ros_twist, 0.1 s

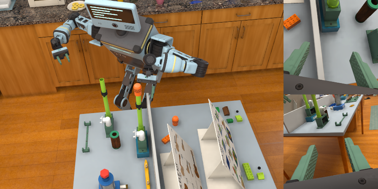R 382 -338 159, 54 83 -9, 84 -55 1, 48. L 465 360 221, 60 17 -78, 28 -96 0, 71. Base. Camera 1553 1040 1514, -59 -38 -71, -50 86 -5

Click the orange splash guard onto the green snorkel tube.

right_twist: {linear: {x: 0.000, y: 0.000, z: 0.000}, angular: {x: 0.00, y: 0.00, z: 0.00}}
right_gripper: {position: 0.048}
left_twist: {linear: {x: -0.087, y: 0.188, z: -0.116}, angular: {x: -0.03, y: 0.11, z: 0.12}}
left_gripper: {position: 0.071}
cmd_vel: {linear: {x: 0.000, y: 0.000}, angular: {z: 0.00}}
